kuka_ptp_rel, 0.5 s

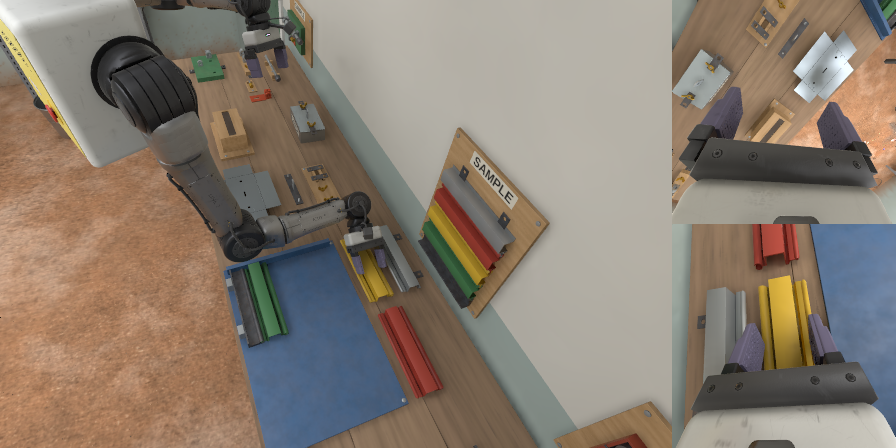R joints 4 9 14 81 -46 -94 -84, 357 -518 33, -31 -75 -59, -93 37 1, 56. L joints 73 32 -76 112 -94 78 -3, 455 31 341, -5 -39 -92, -98 -15 11, 94. Torso joints 544. Base. Camera -141 -842 920, 46 43 -77, 73 -68 5

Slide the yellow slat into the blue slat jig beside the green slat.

R: PTP_REL {A1 -0.06, A2 -0.01, A3 0.12, A4 0.09, A5 0.16, A6 0.15, A7 0.07}
R: GRIP(15.9)
